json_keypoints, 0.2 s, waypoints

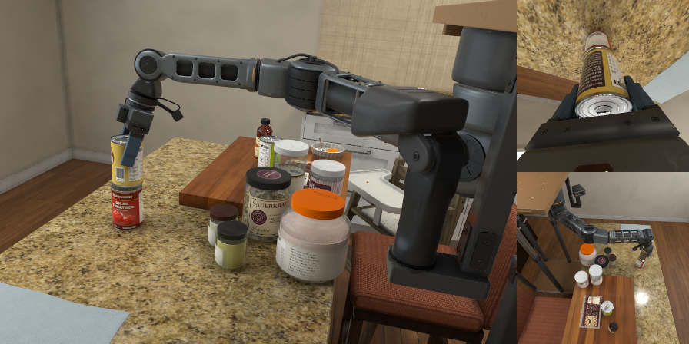R 1017 -227 190, 25 19 -95, -59 80 1, 74. Camera 520 645 548, 18 -91 -37, -97 -22 8
{"arm": {"points": [987.2, -249.6, 303.6, 1044.9, -264.5, 189.3, 988.8, -188.6, 190.0]}}

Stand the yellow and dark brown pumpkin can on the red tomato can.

{"arm": {"points": [990.3, -249.1, 301.6, 1042.3, -256.2, 187.3, 997.7, -195.9, 187.9]}}
